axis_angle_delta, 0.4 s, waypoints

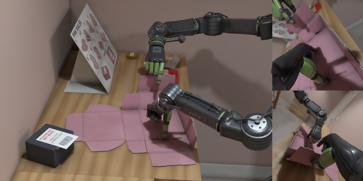R 542 -131 120, 5 38 -92, 11 92 39, 33, tips 15 13 124, 15 79 125, 6 43 74, -10 40 66, -21 39 60. L 549 35 14, 8 0 -100, -11 99 -1, 71, tips 16 13 122, 15 -101 125, 6 -44 75, -10 -40 66, -22 -39 60. Base. Camera 748 1318 872, -7 -87 -48, -100 7 3

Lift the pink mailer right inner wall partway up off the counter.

right position: -0.2 5.7 1.7; rotation: -0.99 0.12 -0.07 5.4; gripper: 2.9; thumb: 0.1 0.4 0.0; index: 0.0 0.1 0.0; middle: 0.0 0.0 0.0; ring: 0.0 0.0 0.0; little: 0.0 0.0 0.0
left position: -0.1 0.3 -1.4; rotation: 0.63 0.72 0.28 0.6; gripper: 5.6; thumb: 0.1 -0.5 0.1; index: 0.1 0.8 0.2; middle: 0.0 0.0 0.0; ring: 0.0 0.0 0.0; little: 0.0 0.0 0.0
base: 0.0 0.0 0.0
